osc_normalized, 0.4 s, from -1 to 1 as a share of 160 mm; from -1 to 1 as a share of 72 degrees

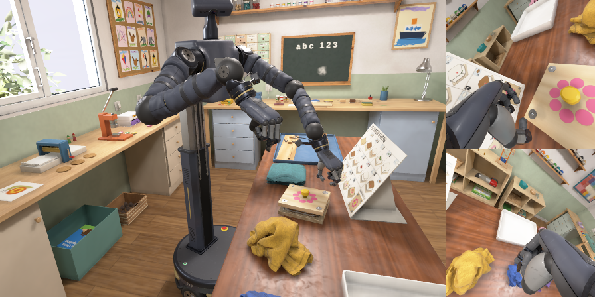R 577 -447 374, 0 0 -100, 100 0 0, 0, tips 21 44 80, 17 48 125, 6 43 74, -10 40 66, -22 39 60. L 628 -23 91, 0 0 -100, -89 46 1, 18, tips 17 -24 106, 17 -70 107, 7 -44 74, -10 -41 65, -22 -40 58. Base. Camera 910 -1080 629, -57 75 -34, 80 59 -5

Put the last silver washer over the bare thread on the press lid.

[0.000, 0.000, 0.000, 0.000, 0.000, 0.000, 1.00, 0.000, 0.000, 0.000, 0.000, 0.000, 0.000, 0.000, 0.000, 0.000, 0.000, 0.000, 0.000, 0.000, 0.000, 0.000, -0.158, 0.376, 0.136, 0.003, -0.005, 0.179, 0.62, 0.000, 0.000, 0.000, 0.000, 0.000, 0.000, 0.000, 0.000, 0.000, 0.000, 0.000, 0.000, 0.005, 0.006, 0.006, 0.000, 0.000, 0.000]
